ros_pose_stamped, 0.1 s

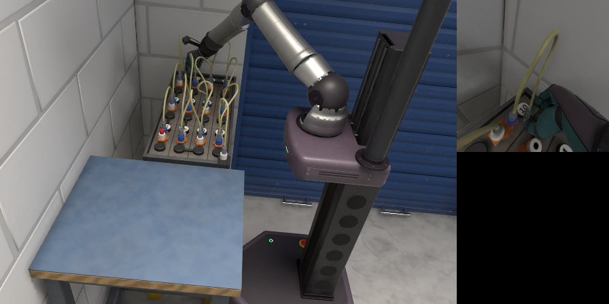R 525 -550 36, 27 11 -96, 37 -93 0, 12, tips 15 28 124, 15 66 125, 6 44 74, -10 40 66, -21 39 59. Base. Camera 344 962 792, -2 -79 -61, -100 -5 9
pose: {position: {x: 0.5245, y: -0.5496, z: 0.0358}, orientation: {x: -0.971, y: -0.185, z: -0.147, w: 0.028}}
gripper: {position: 0.0120}
thumb: {thumb_x: 0.0154, thumb_y: 0.0278, thumb_z: 0.1245}
index: {index_x: 0.0151, index_y: 0.0657, index_z: 0.1253}
middle: {middle_x: 0.0065, middle_y: 0.0439, middle_z: 0.0740}
ring: {ring_x: -0.0097, ring_y: 0.0397, ring_z: 0.0658}
little: {little_x: -0.0211, little_y: 0.0392, little_z: 0.0593}
base: {forward: 0.0000, left: 0.0000, turn_left: 0.000}

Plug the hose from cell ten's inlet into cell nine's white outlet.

pose: {position: {x: 0.5140, y: -0.5534, z: 0.0442}, orientation: {x: -0.971, y: -0.189, z: -0.142, w: 0.027}}
gripper: {position: 0.0106}
thumb: {thumb_x: 0.0155, thumb_y: 0.0282, thumb_z: 0.1243}
index: {index_x: 0.0150, index_y: 0.0653, index_z: 0.1253}
middle: {middle_x: 0.0064, middle_y: 0.0439, middle_z: 0.0739}
ring: {ring_x: -0.0097, ring_y: 0.0395, ring_z: 0.0658}
little: {little_x: -0.0208, little_y: 0.0391, little_z: 0.0593}
base: {forward: 0.0002, left: -0.0002, turn_left: 0.000}
